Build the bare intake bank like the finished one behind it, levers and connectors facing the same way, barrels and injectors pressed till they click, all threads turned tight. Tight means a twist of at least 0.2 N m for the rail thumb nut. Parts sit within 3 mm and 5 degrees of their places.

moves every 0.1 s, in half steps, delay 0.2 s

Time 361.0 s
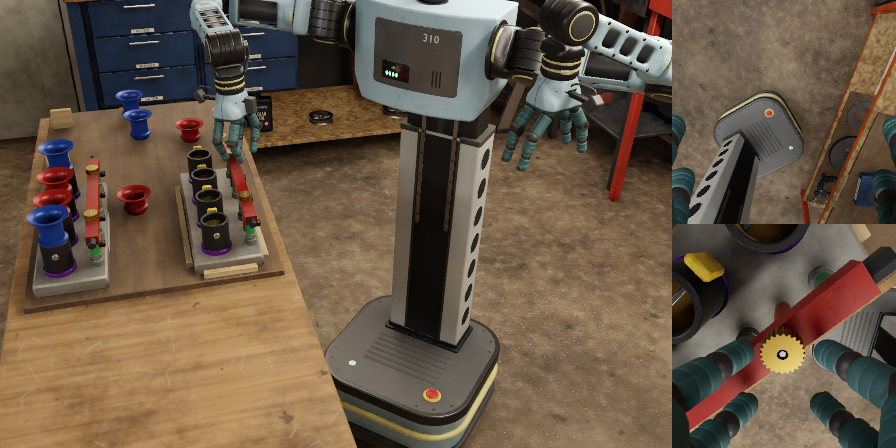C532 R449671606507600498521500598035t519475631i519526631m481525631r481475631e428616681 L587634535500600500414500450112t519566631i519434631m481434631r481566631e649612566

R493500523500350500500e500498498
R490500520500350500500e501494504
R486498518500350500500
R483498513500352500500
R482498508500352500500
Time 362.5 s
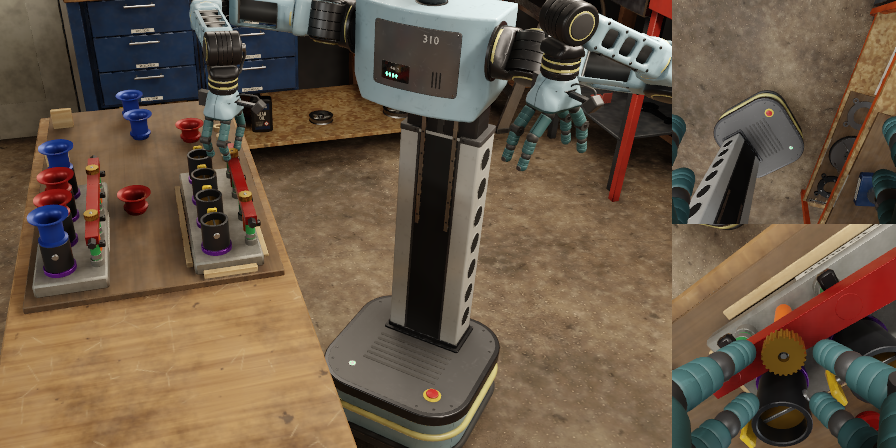C532 R440671607493600501490500400021t519482632i519519631m481519631r481482631e428616681 L587634535500600500414500450112t519566631i519434631m481434631r481566631e649612566

Rt500500499i500501500m500496500r500504500
Rt500512495i500486494m500489495r500511495
Rt500521491i500473487m500477488r500523488
Rt500527487i500465480m500470481r500530481
Rm500477486r500523486
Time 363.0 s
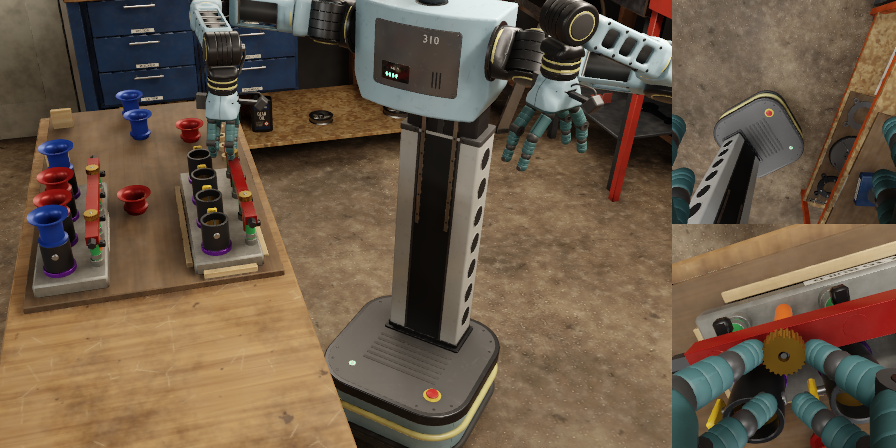C532 R440671607493600501499500400018t519484631i519518631m481506627r481495627e428617681 L587634535500600500414500450112t519566631i519434631m481434631r481566631e649612566

R501498504498528500500t500524488i500465480
R504498511500574500500m500479487
R507498516500616500500e500496500
R510500519500640500500e500496500
R515500517500650500500e500496498
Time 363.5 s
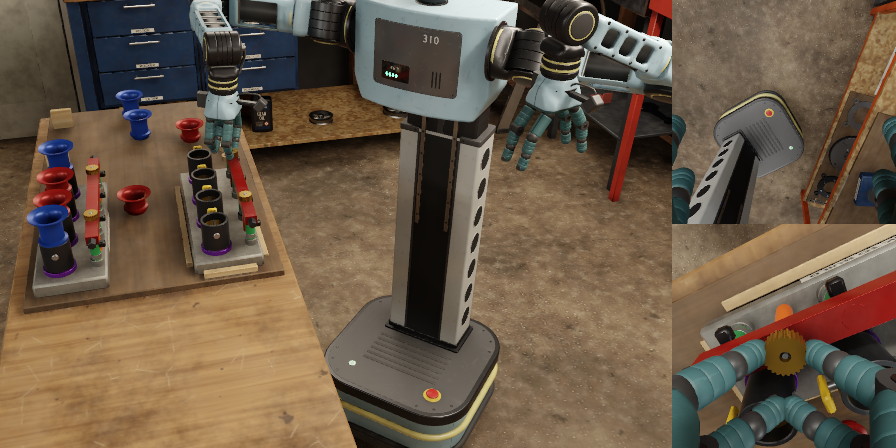C532 R440671608494600502467500406017t519484631i519518631m481505627r481495627e428617682 L587634535500600500414500450112t519566631i519434631m481434631r481566631e649612566

R517500516500652500500e500500498
R520498510500652500500e500498498
R521498506500652500500e500498498
R522498503500652500500e500496500
R521498498500652500500
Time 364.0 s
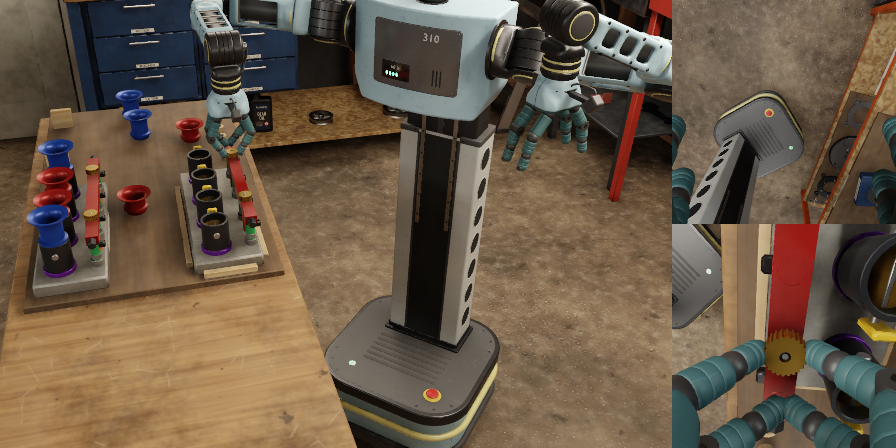C532 R444671611499600507401500485017t519484631i519518631m481505627r481495627e428616682 L587634535500600500414500450112t519566631i519434631m481434631r481566631e649612566

R520500494500652500500
R519500490500652500500
R515498487500652500500
R510498484500650500500
R506500481500650500500
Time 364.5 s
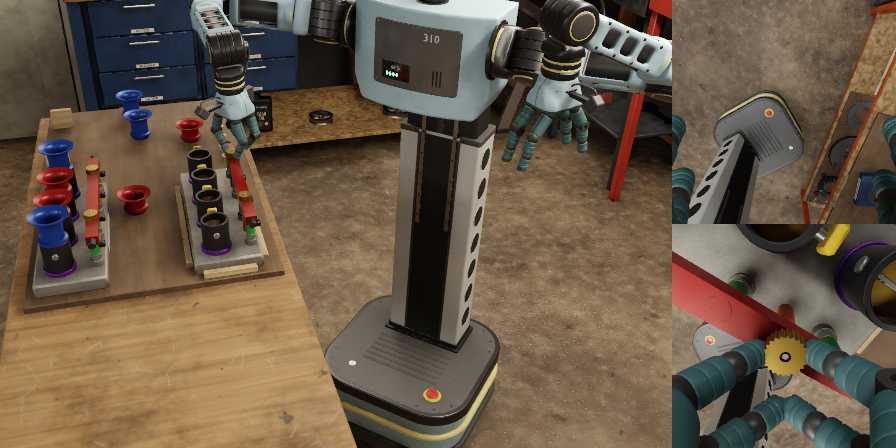C532 R449671609506600504452500588017t519484631i519518631m481505627r481495627e428616681 L587634535500600500414500450112t519566631i519434631m481434631r481566631e649612566

R502500482498652500500e501496496
R498498481498652500500e500492498
R494498482498652500500
R489500485500652500500
R486500489500652500500
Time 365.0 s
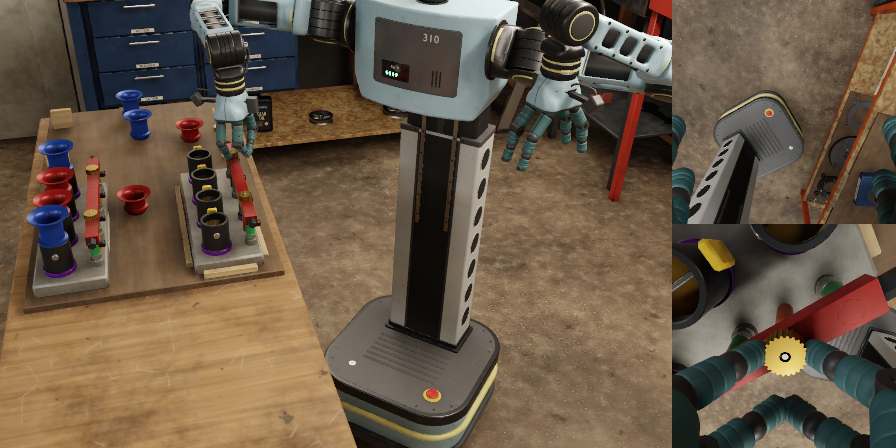C532 R448671604506600496556500583017t519484631i519518631m481505627r481495627e428616681 L587634535500600500414500450112t519566631i519434631m481434631r481566631e649612566

R483498492500652500500
R482498496498650500500
R482498500498650500500e500496498
R481498504500652500500e500494500
R482500508500652500500t500512496i500481492m500489494r500511494e500494498
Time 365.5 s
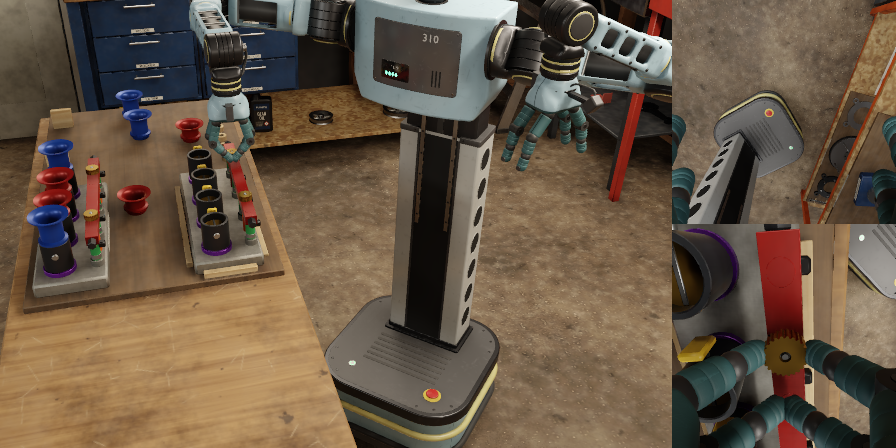C532 R444672602500600493600500499017t519484631i519518631m481505627r481495627e428616681 L587634535500600500414500450112t519566631i519434631m481434631r481566631e649612566

R485498513500652500500t500501500i500501500m500499500r500499500e500498498
R489498514500628500500t500498500i500502500m500502500r500498500e500500498
R495500513500590500500t501497499i500505500m500504500r500496500e500500498
R501500513500548500500t501493499i500508500m500512501r500488501e500500498
R508498512500518500500t502492499i500510500m500514502r500486502
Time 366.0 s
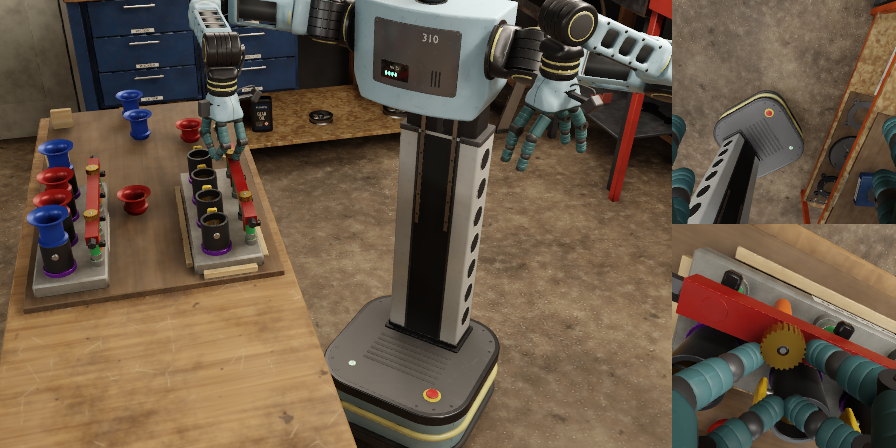C532 R440672603494600496552500414023t516480631i519520631m481508628r481492628e428615681 L587634535500600500414500450112t519566631i519434631m481434631r481566631e649612566

R511498508502502498500t502492500i500511501m500513503r500487503
R511498506502496498500t503495500i500507500m500509502r500491502
R502498500500494500500t501500500i500499500m500506501
R498500498500492500500t500502500i500496500m500504501r500497501
R501498496500468500500r500498501
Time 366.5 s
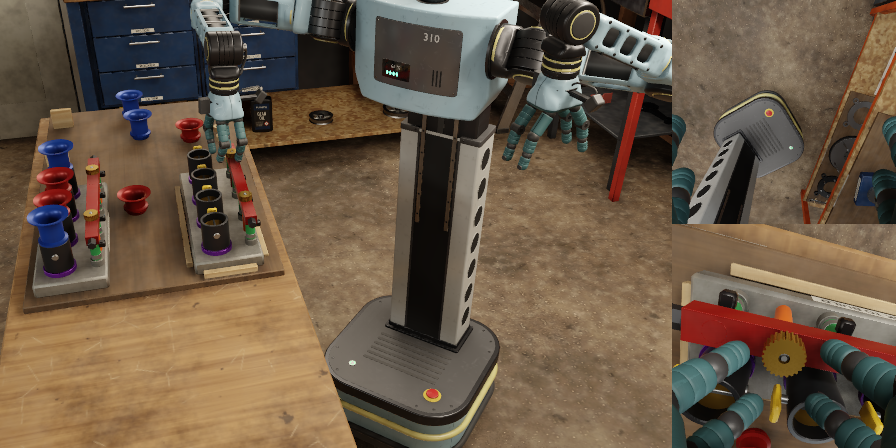C532 R441671605494600496550500413042t519472631i519530631m481523630r481477630e428615681 L588634535500600500414500450112t519566631i519434631m481434631r481566631e649612566

R508496493500424500500
R514496493500384500500r500499500
R518498492500360500500
R522498494500354500500e500494500
R523500499500352500500
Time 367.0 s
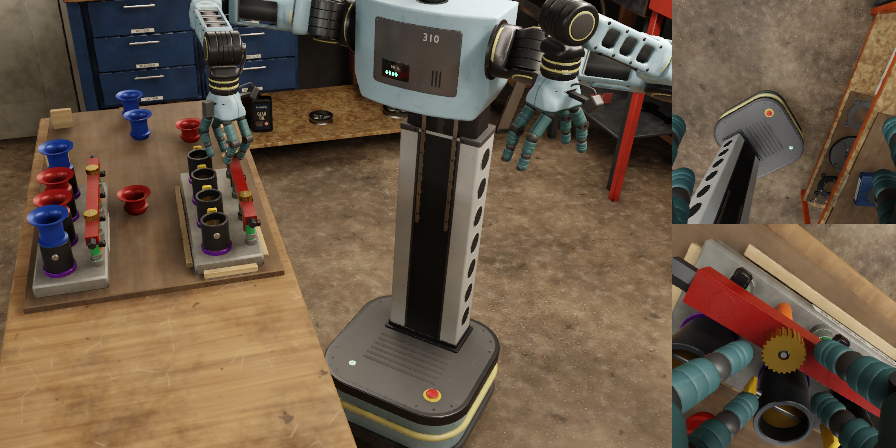C532 R443671603497600494588500453035t518474631i519525631m481525631r481475631e428616681 L588634535500600500414500450112t519566631i519434631m481434631r481566631e649612566

R522498503500350500500
R521498506500350500500
R520498512500350500500
R517500516500350500500
R514500519498350500500
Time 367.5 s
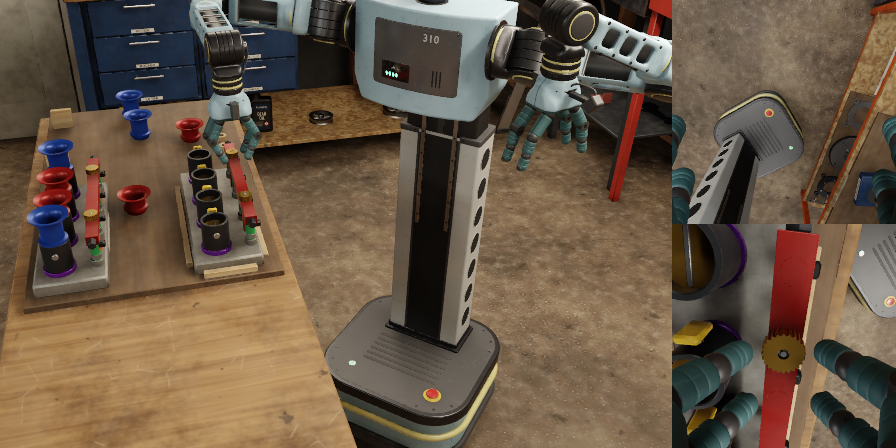C532 R448671603504600495576500565035t518474631i519525631m481525631r481475631e428615681 L587634535500600500414500450112t519566631i519434631m481434631r481566631e649612566

R510500522500352500500e501496504
R505500524500352500500
R499500522500352500500
R495500522500350500500
R492500521500350500500
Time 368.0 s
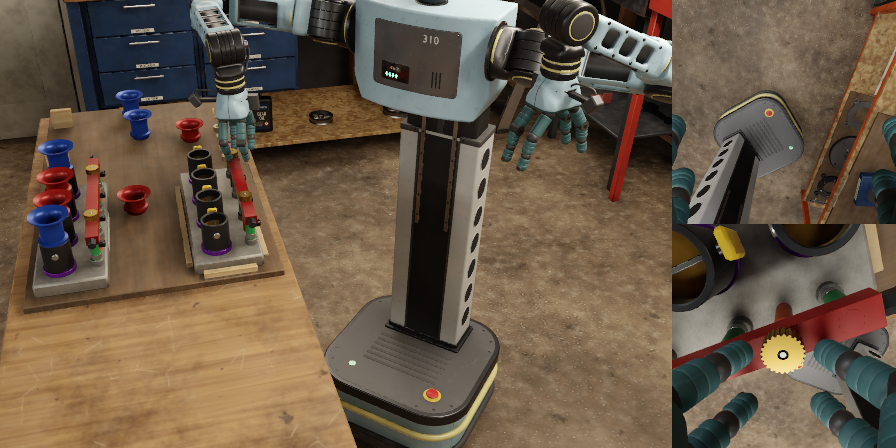C532 R449671607507600501489500599035t518474631i519525631m481525631r481475631e428616681 L587634535500600500414500450112t519566631i519434631m481434631r481566631e649612566

R488500520500350500500
R484498517500350500500
R481498512500350500500e500498500
R480500508500350500500e500496500
R479500502500352500500e500492500
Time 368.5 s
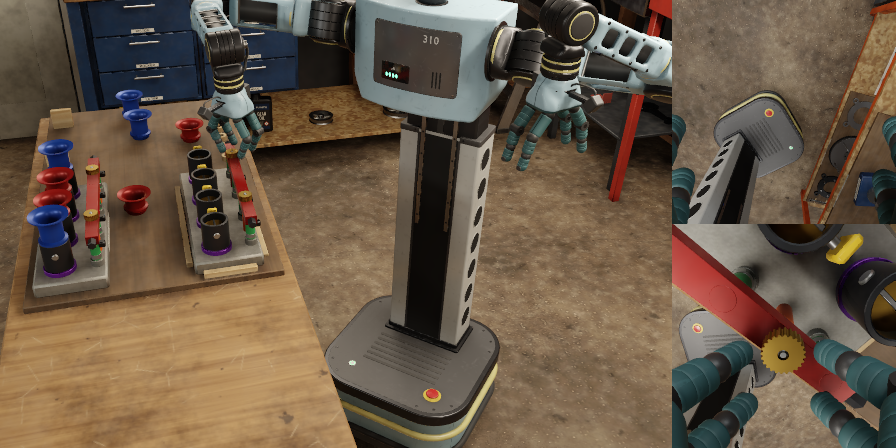C532 R446671611502600506407500535035t518474631i519525631m481525631r481475631e428617682 L587634535500600500414500450112t519566631i519434631m481434631r481566631e649612566

R480500498500352500500
R481498494500352500500
R484498490500350500500
R486500487500350500500
R491500484500350502500
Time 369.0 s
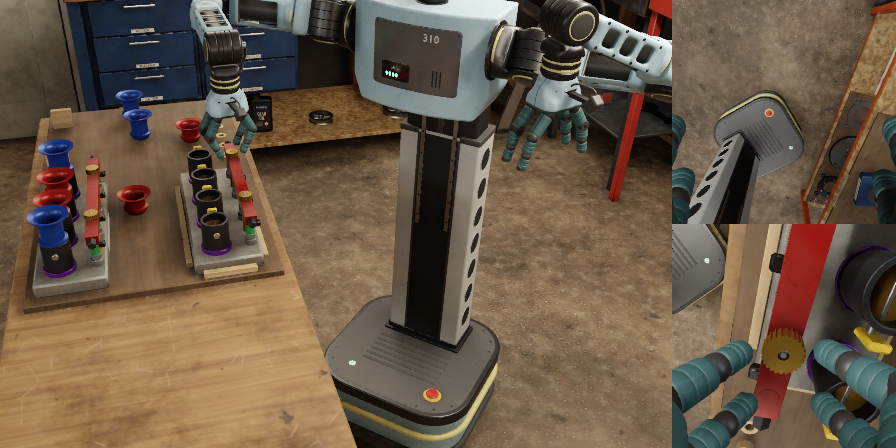C532 R442671610496600505425500434035t518474631i519525631m481525631r481475631e428616682 L587634535500600500414500450112t519566631i519434631m481434631r481566631e649612566

R493500484500372502500t500511500i500488500m500488500r500512500
R498500489500412500500
R499500496500454500500t500511500i500488500m500489500r500511500
Rt500503499i500493498m500494498r500506498
R500500500500494500500t500511495i500480491m500484492r500516492
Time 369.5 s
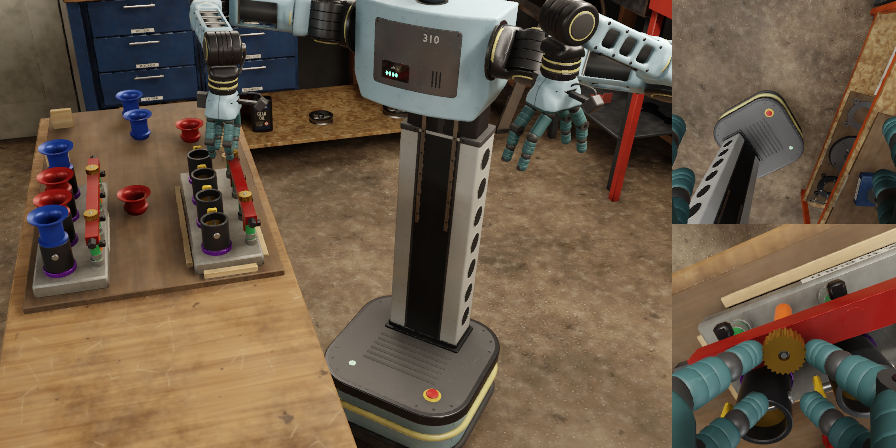C532 R440671607493600500498500400021t519482632i519519632m481514631r481486631e428617682 L587634535500600500414500450112t519566631i519434631m481434631r481566631e649612566

Rt500519490i500468482m500474484r500526484
Rt500521489i500467480m500475484r500525484
Rt500523489i500466480m500478487r500521487
R501498504500508500500
R502498511500548500500t500523490e500496500
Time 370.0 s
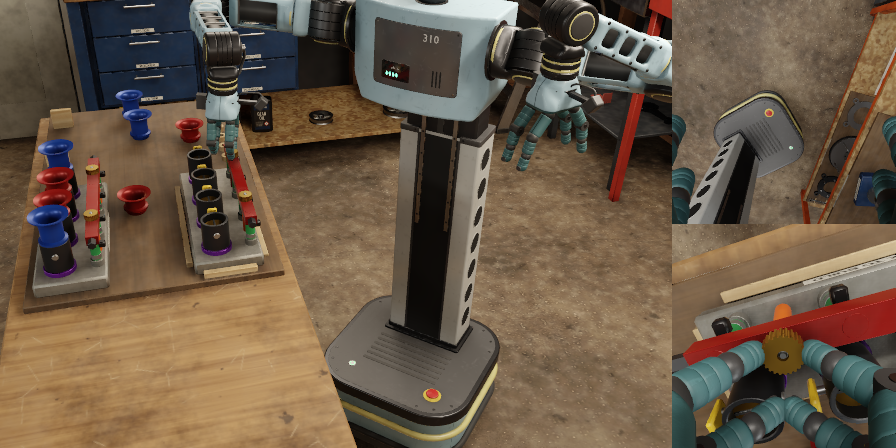C532 R440671607493600500499500400018t519483630i519517631m481505626r481495626e428617681 L587634535500600500414500450112t519566631i519434631m481434631r481566631e649612566

R505498517500596500500e501492504
R508498520500632500500
R512498521500646500500
R517498518500650500500
R519500514500650500500
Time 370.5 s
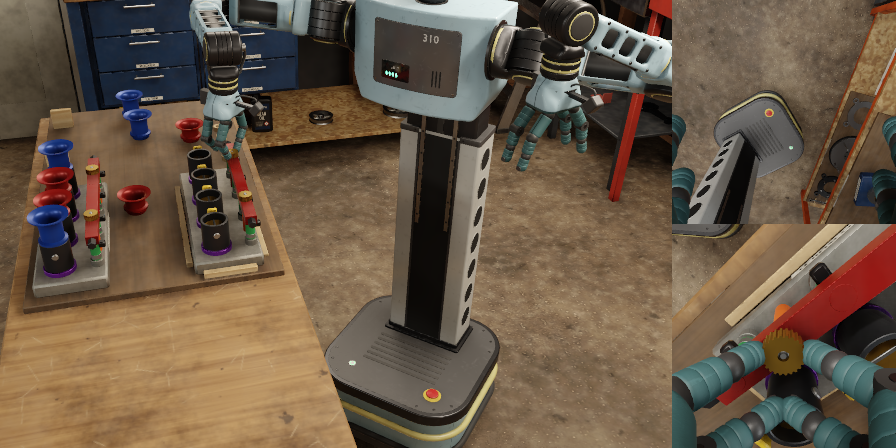C532 R441671610495600505431500428018t519483630i519517631m481505627r481494627e428616682 L587634535500600500414500450112t519566631i519434631m481434631r481566631e649612566

R522500511500652500500
R523498505500652500500
R522498501500652500500e500492498
R522498494500650500500
R520498490500650500500
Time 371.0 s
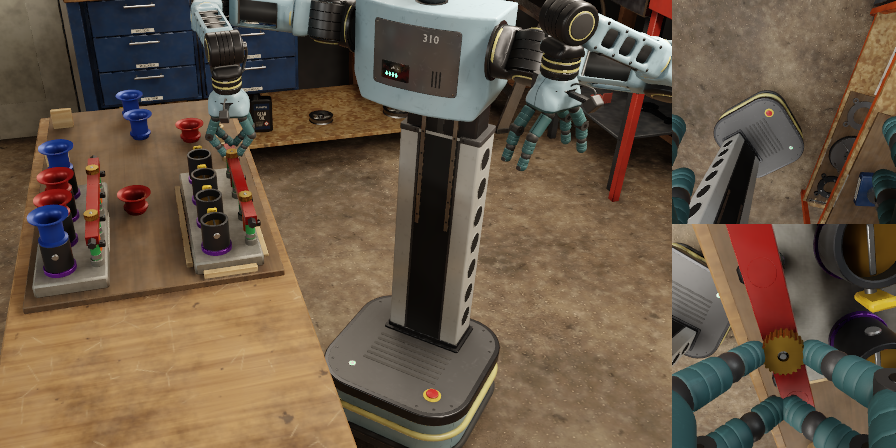C532 R446671611502600507404500529018t519483630i519517631m481505627r481494627e428617682 L587634535500600500414500450112t519566631i519434631m481434631r481566631e649612566

R517498487500650500500
R513500484500652500500
R510500482500652500500
R504498480498652500500
R500498480498652500500e500494498
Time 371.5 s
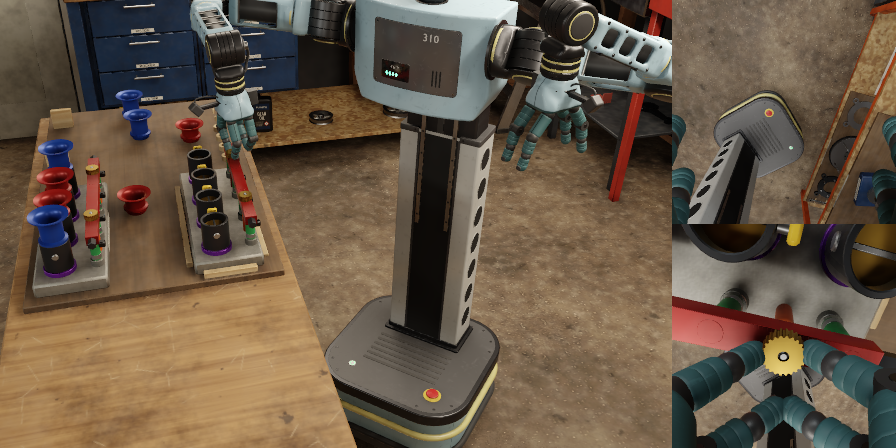C532 R449672608506600502472500596018t518483630i519517631m481505627r481494627e428616681 L587634535500600500414500450112t519566631i519434631m481434631r481566631e649612566

R494498480498652500500
R492500482500650500500
R487500485500650500500
R484500488500650500500
R481498494500652500500
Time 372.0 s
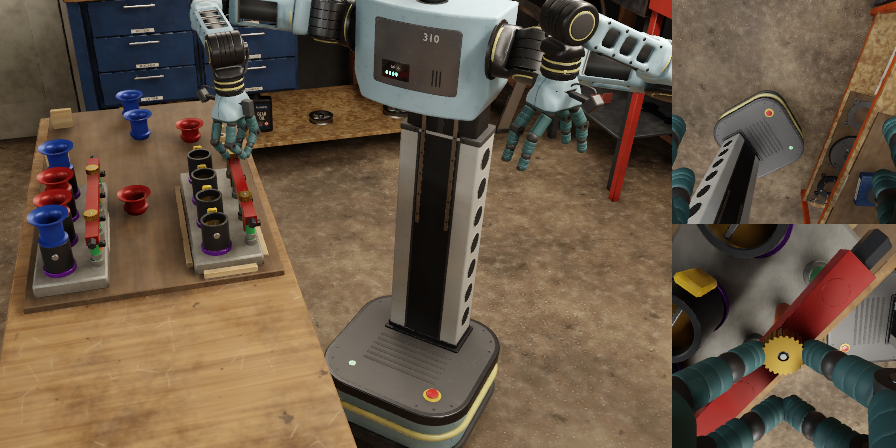C532 R448672603505600495573500569018t518483630i519517631m481505627r481494627e428616681 L587634535500600500414500450112t519566631i519434631m481434631r481566631e649612566

R478498497500652500500e500496498
R479498502500652500500e500496500
R480498508500652500500t500517493i500473487m500484491r500517491e500496498
R481498512500652502500t500506498i500490496m500494497r500506497e500498502
R485498515500644502500t500499500i500501500m500501500r500499500e500498500
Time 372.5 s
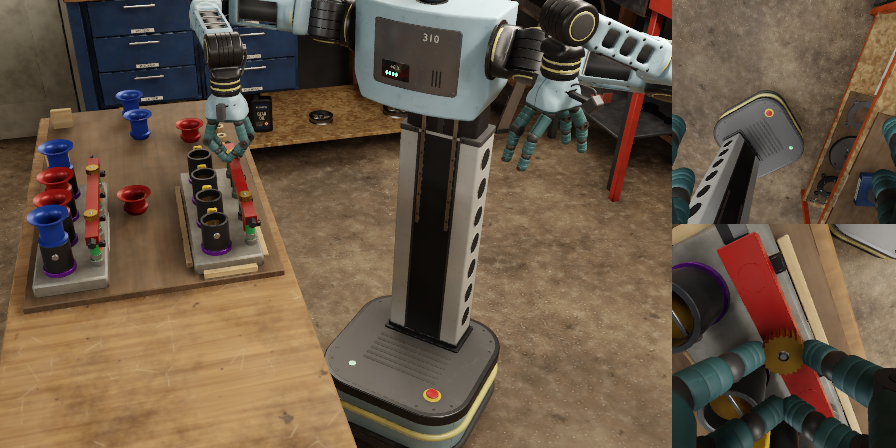C532 R443672603497600494590500456018t518483630i519517631m481505627r481494627e428616681 L587634535500600500414500450112t519566631i519434631m481434631r481566631e649612566

R489500514500608500500t500497500i500503500m500503500r500497500e502494500
R494500509500566500500t500495500i500504500m500505500r500495500e500498500
R497498504500524500500t500492500i500507500m500514502r500488502
R500498500500492500500t500492501i500507500m500515503r500486503
R505496495500444500500t500498501i500504500m500513503r500488503
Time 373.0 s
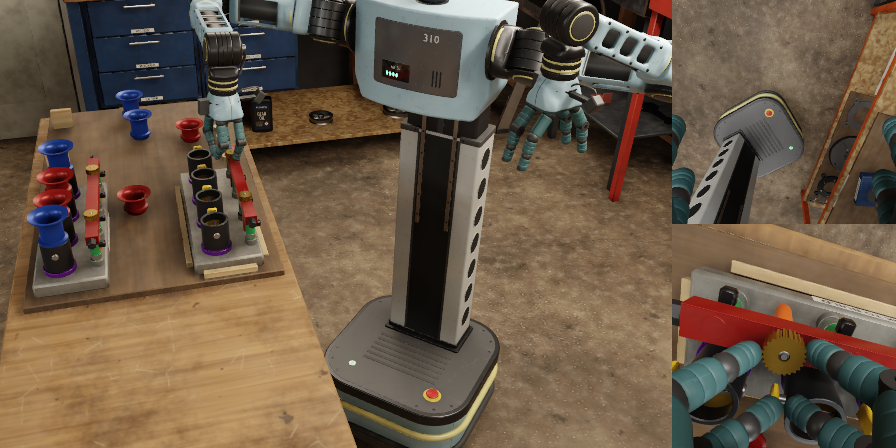C532 R441671604494600497549500413031t518476630i519523631m481513628r481486628e428615681 L587634535500600500414500450112t519566631i519434631m481434631r481566631e649612566

R512496492500398500500i500501500m500508502r500492502
R518496492500368500500m500505501r500495501
R520498492500356500500
R522498494498352500500e500496498
R522498501498350500500
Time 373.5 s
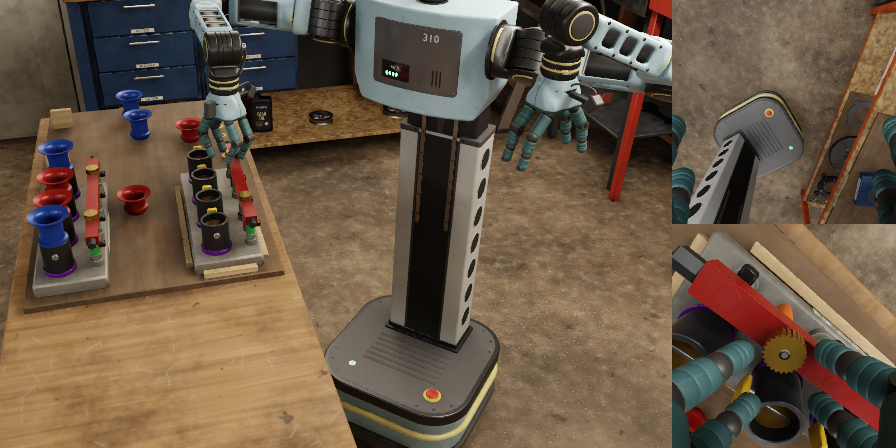C532 R443671602498600494596500473034t518475631i519525631m481524631r481476631e428616681 L587634535500600500414500450112t519566631i519434631m481434631r481566631e649612566

R521498506498350500500
R520500510500350500500
R518500514500350500500
R515500515500350500500
R512500521500352500500e500500500
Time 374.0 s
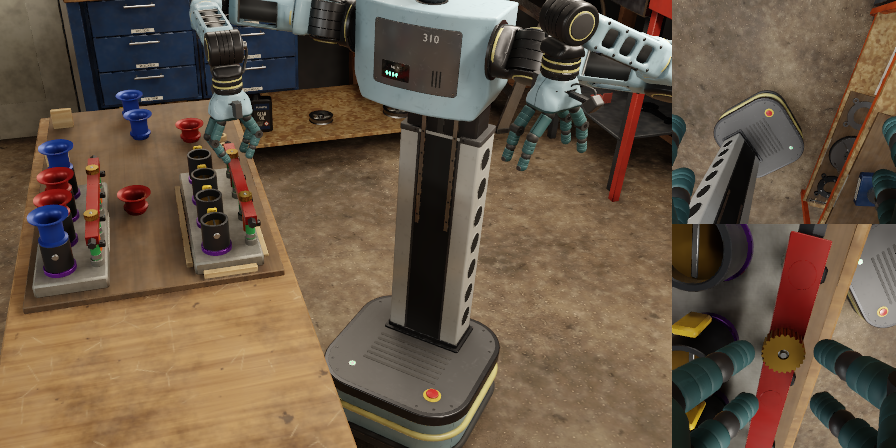C532 R448671604505600496568500573034t518475631i519525631m481525631r481476631e428616681 L587634535500600500414500450112t519566631i519434631m481434631r481566631e649612566

R508500522498352500500e502494502
R503500523498352500500
R499498524500350500500
R493498523500350500500
R490500520500350500500
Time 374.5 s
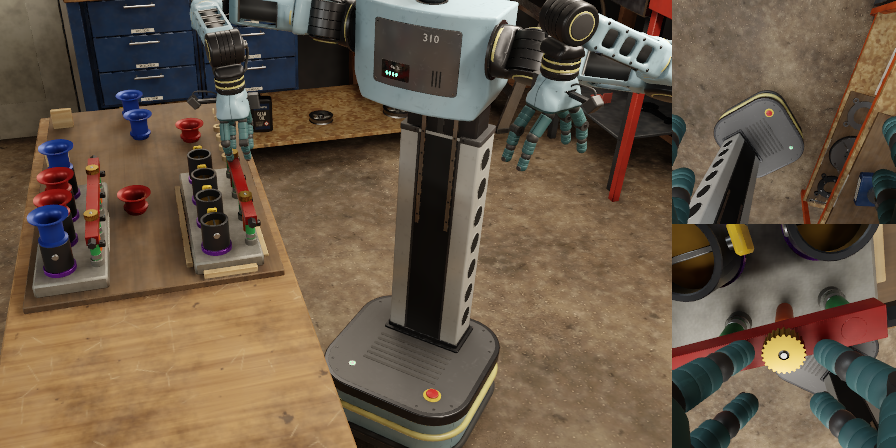C532 R449671608507600501478500597034t518475631i519525631m481525631r481476631e428616682 L587634535500600500414500450112t519566631i519434631m481434631r481566631e649612566

R486500518500350500500
R483500513500350500500
R481500510500352500500
R480500506500352500500e500498498
R480498500500352500500e500492500
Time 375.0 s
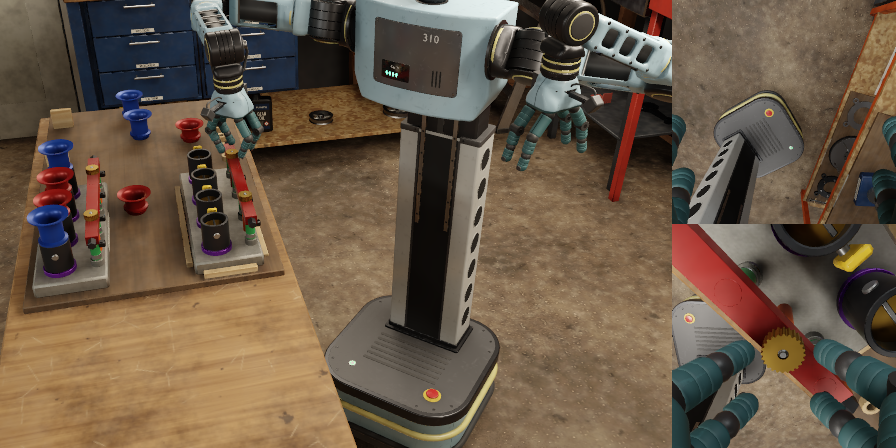C532 R445671611501600507401500515034t518475631i519525631m481525631r481476631e428617682 L587634535500600500414500450112t519566631i519434631m481434631r481566631e649612566

R480498496500350500500
R482500490500350500500
R484500488500350500500
R487500485500350500500
R491498484498358500500t500506500i500494500m500495501r500505501
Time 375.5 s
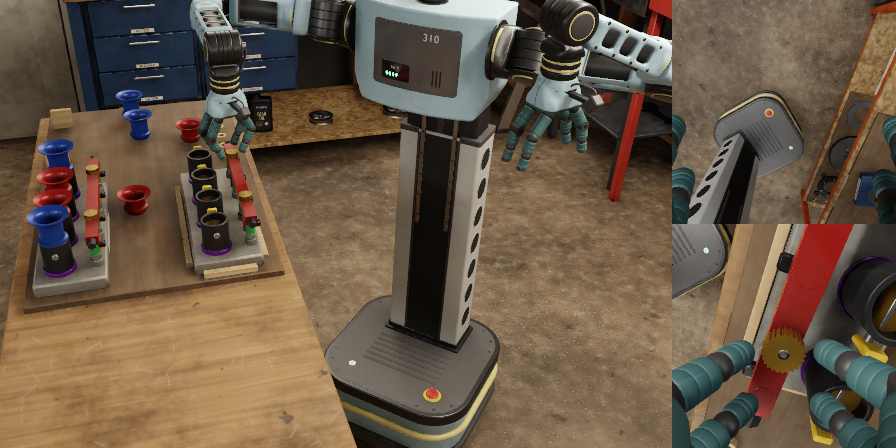C532 R441671609495600505433500426034t518475631i519525631m481525631r481475631e428616682 L587634535500600500414500450112t519566631i519434631m481434631r481566631e649612566

R495500487500392500500t500512500i500488500m500489501r500511501
R498500491500434502500t500512500i500488500m500488500r500511500
R500502498500468502500t500503499i500495499m500495499r500505499
Rt500510495i500484493m500486493r500514493
Rt500518490i500472485m500476486r500524486
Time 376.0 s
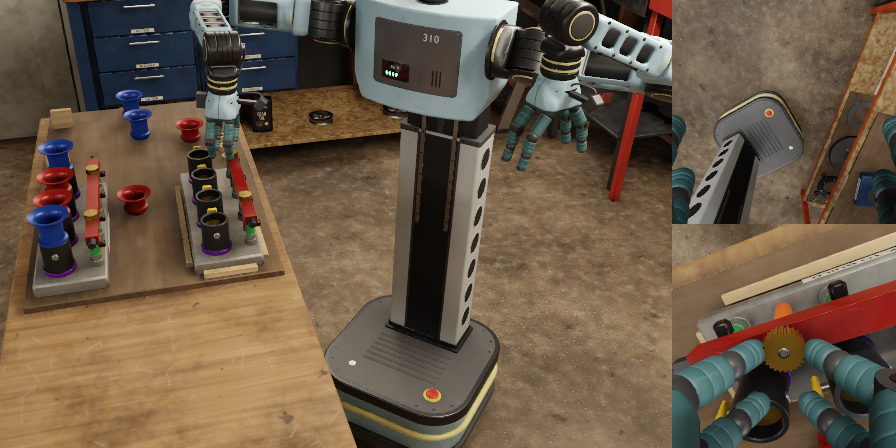C532 R440671607493600500498500400020t519482632i519519632m481515631r481485631e428617681 L588634535500600500414500450112t519566631i519434631m481434631r481566631e649612566

Rt500522489i500467481m500473483r500527483
Rm500481488r500519489
Rt500523489i500466481m500480488r500519488
R501498506500528500500t500523490r500519489
R503498513500574500500e500494498
R506498518500616500500e500494498
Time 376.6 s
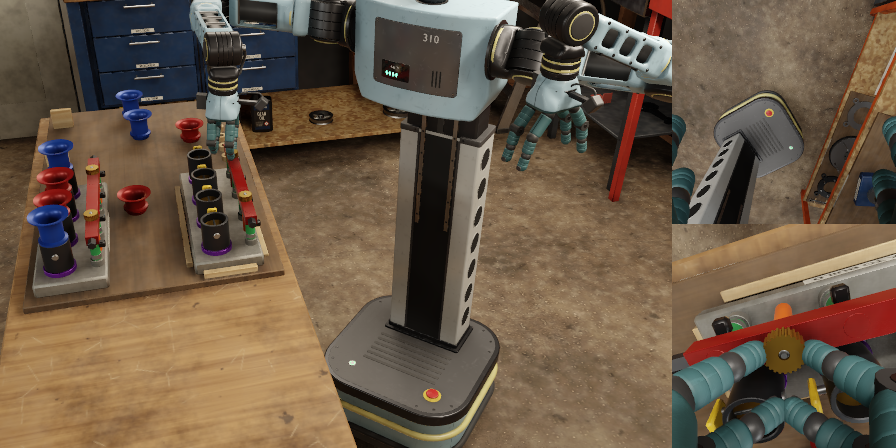C532 R440671607493600500499500400018t519483630i519517631m481505626r481495626e428617682 L587634535500600500414500450112t519566631i519434631m481434631r481566631e649612566

R510498520500640500500e500496498
R515498517500648500500e500496500
R517498516500650500500
R520498510500652500500
R521498506500652500500
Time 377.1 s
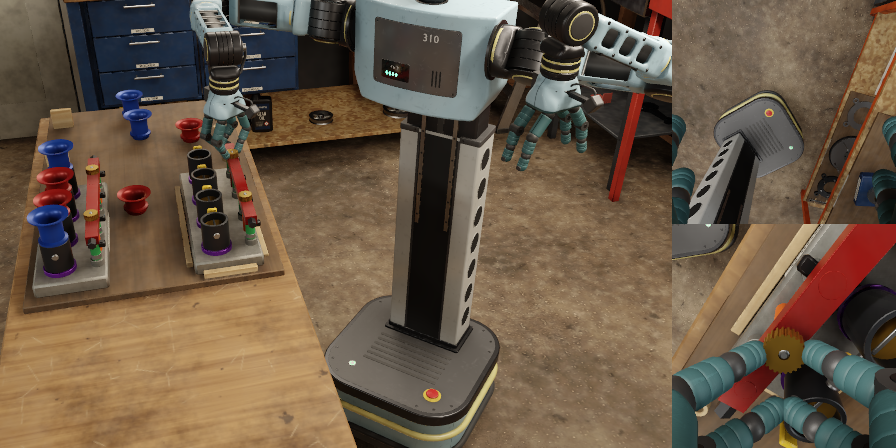C532 R442671610495600505423500436018t518483630i519517631m481505626r481495626e428616682 L587634535500600500414500450112t519566631i519434631m481434631r481566631e649612566

R522498503500652500500
R521498498498652500500
R520500492498652500500e500498498
R519498490500652500500e500492500
R515498485500650500500
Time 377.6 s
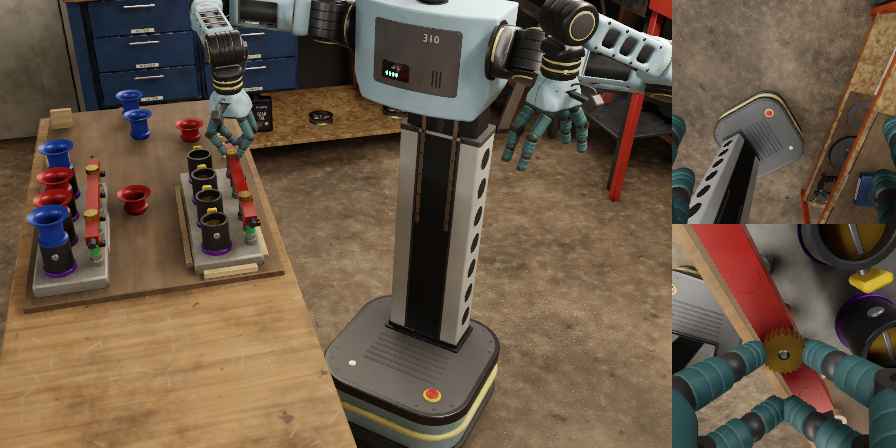C532 R447672610503600506413500550018t518483630i519517631m481505626r481495626e428617682 L587634535500600500414500450112t519566631i519434631m481434631r481566631e649612566

R510498482500650500500
R506498481500652500500
R502498480500652500500
R496498481500652500500
R492500482500650500500e500494500
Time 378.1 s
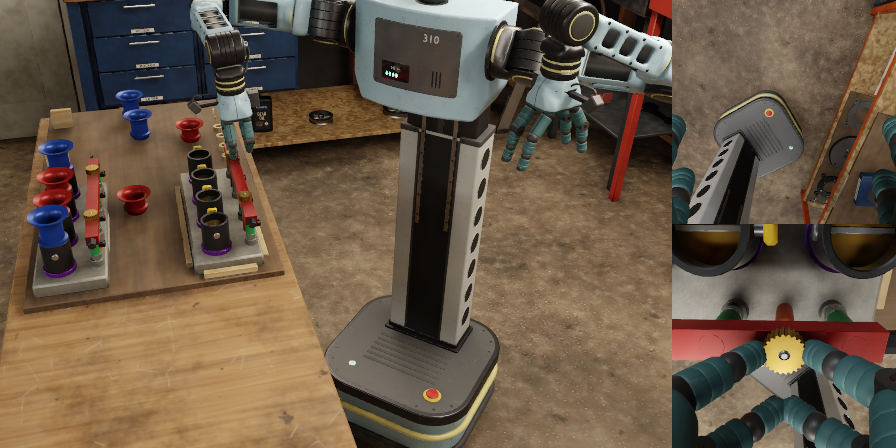C532 R449671607507600501494500600018t518484630i519517631m481505626r481495626e428616681 L587634535500600500414500450112t519566631i519434631m481434631r481566631e649612566

R487498485500650500500
R484498488500652502500
R481498492500652502500
R480498496500652502500
R479498502498650500500
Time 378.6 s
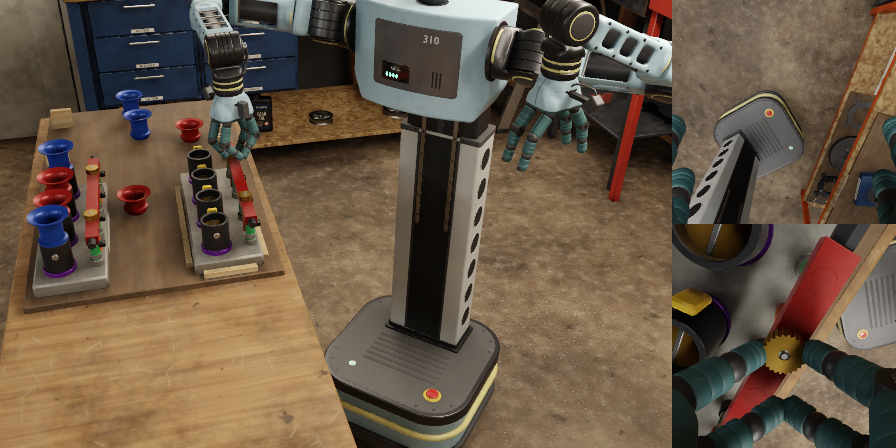C532 R447672603504600494586500551018t518484630i519517631m481505626r481495626e428616681 L588634535500600500414500450112t519566631i519434631m481434631r481566631e649612566

R478498506498650500500e500498498
R481498510500652500500t500512496i500481492m500490495r500510495e500494500
R483500515500652500500t500499500i500499500m500499500r500499500e500496498
R487500516500630500500t500498500i500502500m500502500r500498500e500498498
R491500512500588500500t500496500i500504500m500504500r500496500
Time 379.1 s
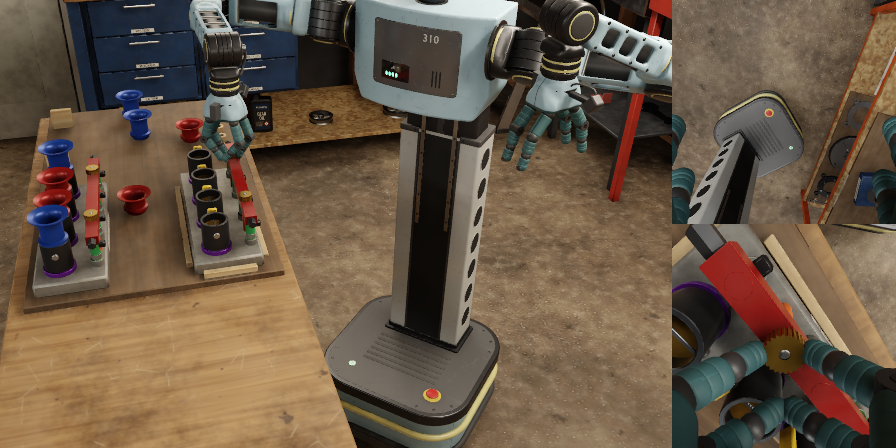C532 R442672603496600494584500446018t518483631i519518631m481505627r481494626e428615681 L587634535500600500414500450112t519566631i519434631m481434631r481566631e649612566

R496500507t500493500i500507500m500512502r500490502
R500498502500510500500t500492500i500508500m500514503r500487503
R505496497500468500500t500496500i500507499m500513503r500487503
R510496492500420500500i500505499m500510502r500490502
R514496491500380500500i500499500m500506502r500494502
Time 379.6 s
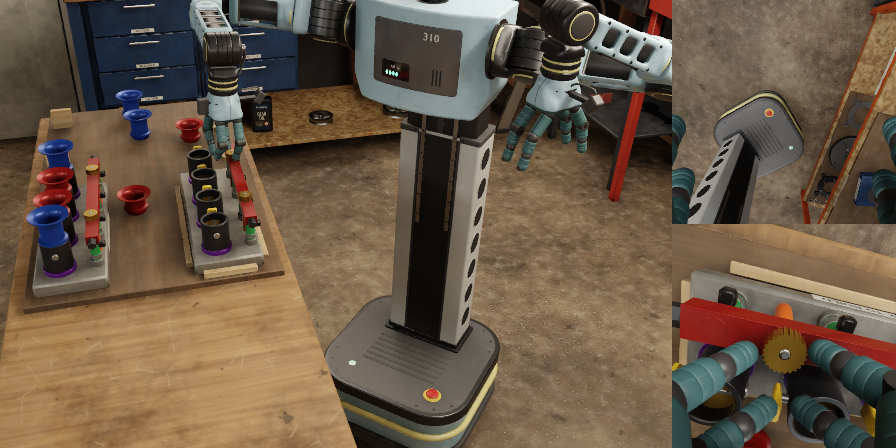C532 R441671604494600496553500415036t518474631i519526631m481518629r481482629e428615681 L587634535500600500414500450112t519566631i519434631m481434631r481566631e649612566

R518498492500360500500m500504501
R520498494500352500500r500498501e500494500
R521500496498350500500
R522498503498350500500
R523500507500352500500
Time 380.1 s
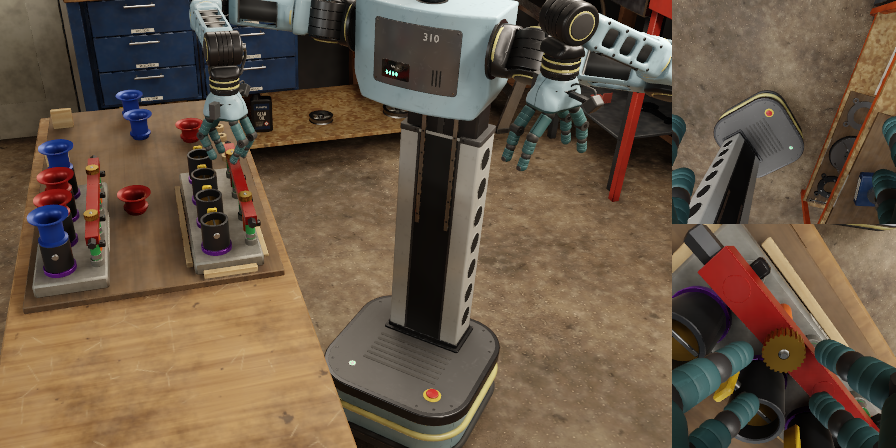C532 R444671602499600493599500484035t518475631i519525631m481524631r481476631e428615681 L587634535500600500414500450112t519566631i519434631m481434631r481566631e649612566

R520500512500352500500
R517500516500350500500
R512498519498350500500
R510500522498350500500e502496502
R505500524500352500500
